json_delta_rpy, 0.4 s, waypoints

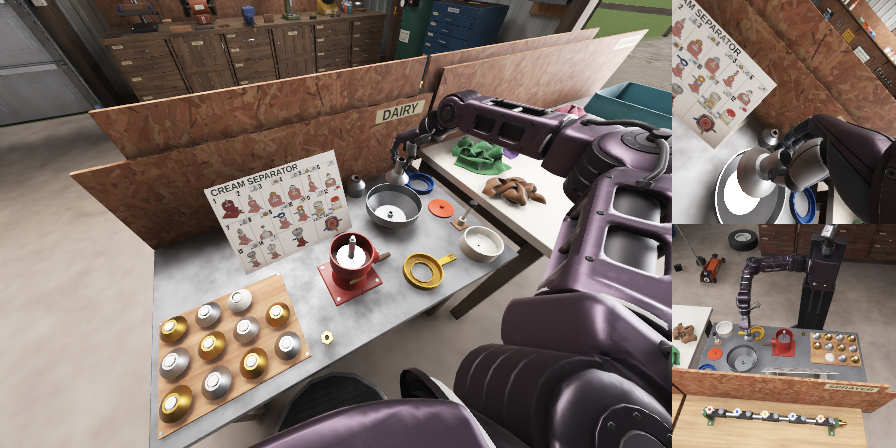R 578 -364 308, 0 0 -100, 97 25 0, 18, tips 13 24 104, 20 55 105, 6 54 105, -9 36 47, -18 35 42. Base. Head -18 50. Camera 124 -26 680, 61 -20 -77, -31 -95 0

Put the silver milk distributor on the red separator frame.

{"arm": {"position": {"x": -0.4, "y": -0.6, "z": 0.1}, "rotation": {"roll": 0.1, "pitch": 0.1, "yaw": 0.0}, "grip": 0.04, "thumb": {"thumb_x": 0.9, "thumb_y": 14.1, "thumb_z": -4.0}, "index": {"index_x": -0.9, "index_y": -8.2, "index_z": -2.1}, "middle": {"middle_x": -0.3, "middle_y": -6.2, "middle_z": -2.3}, "ring": {"ring_x": -0.2, "ring_y": 0.3, "ring_z": -0.1}, "little": {"little_x": 0.3, "little_y": 0.0, "little_z": 0.0}}, "base": {"forward": -44.4, "left": 111.8, "turn_left": -2.9}}
